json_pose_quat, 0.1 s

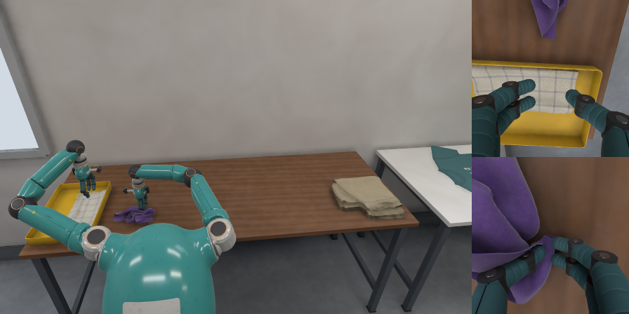R 515 158 818, 4 1 -100, 100 1 4, 6, tips 0 -14 145, 12 10 147, -12 8 147. L 446 370 995, 1 0 -100, -100 -2 -1, 36, tips 0 27 145, 12 -26 147, -12 -26 146. Base. Camera -756 -212 1877, 85 -8 -52, -9 -100 0
{"right": {"position": [0.515, 0.158, 0.818], "rotation": [0.011, 0.704, 0.710, 0.015], "gripper": 0.006, "thumb": [0.000, -0.014, 0.145], "index": [0.012, 0.010, 0.147], "middle": [-0.012, 0.008, 0.147]}, "left": {"position": [0.446, 0.370, 0.995], "rotation": [0.004, -0.713, 0.701, -0.003], "gripper": 0.036, "thumb": [0.000, 0.027, 0.145], "index": [0.012, -0.026, 0.147], "middle": [-0.012, -0.026, 0.146]}, "base": [0.000, 0.000, 0.000]}

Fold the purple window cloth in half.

{"right": {"position": [0.514, 0.158, 0.815], "rotation": [0.021, 0.704, 0.710, 0.018], "gripper": 0.000, "thumb": [0.000, -0.009, 0.145], "index": [0.012, 0.005, 0.147], "middle": [-0.012, 0.002, 0.147]}, "left": {"position": [0.446, 0.370, 0.994], "index": [0.012, -0.026, 0.146]}}
